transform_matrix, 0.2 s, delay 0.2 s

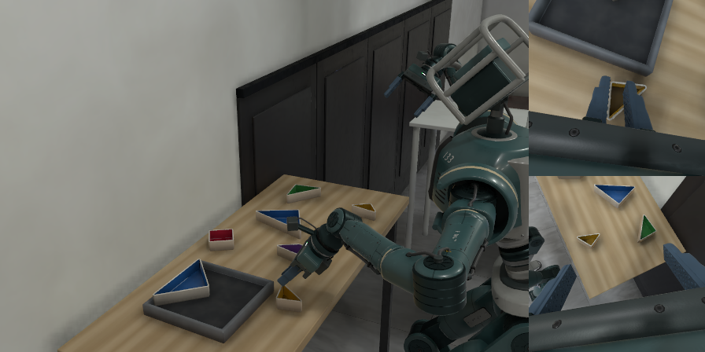R 315 -380 322, 51 54 -67, 86 -36 36, 110. L 431 342 92, 65 2 -76, 3 -100 0, 18. Base. Camera -2 1430 841, 37 -84 -39, -92 -39 -3
right matrix: 0.049 0.859 0.509 0.315 0.760 -0.363 0.539 -0.380 0.648 0.361 -0.671 0.322; gripper: 0.110
left matrix: 0.758 0.030 0.652 0.431 0.021 -1.000 0.020 0.342 0.652 -0.001 -0.758 0.092; gripper: 0.018
base: 0.000 0.000 0.000

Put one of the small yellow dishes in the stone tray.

right matrix: 0.049 0.859 0.509 0.315 0.760 -0.363 0.539 -0.380 0.648 0.361 -0.671 0.321
left matrix: 0.753 0.125 0.646 0.411 0.100 -0.992 0.076 0.342 0.650 0.007 -0.760 0.087
